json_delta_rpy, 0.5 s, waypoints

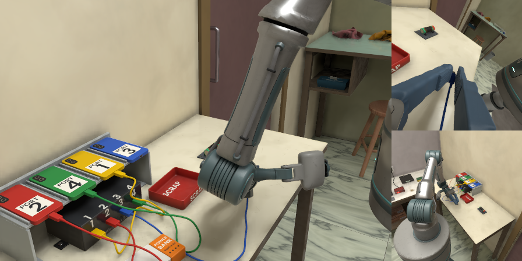R 349 302 73, 32 -82 -47, -87 -45 19, 10. Camera -64 947 526, 61 -67 -41, -74 -67 -1

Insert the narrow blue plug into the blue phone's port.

{"arm": {"position": {"x": 53.8, "y": 49.2, "z": 29.9}, "rotation": {"roll": -0.8, "pitch": 0.1, "yaw": 32.7}, "grip": 0.09}}
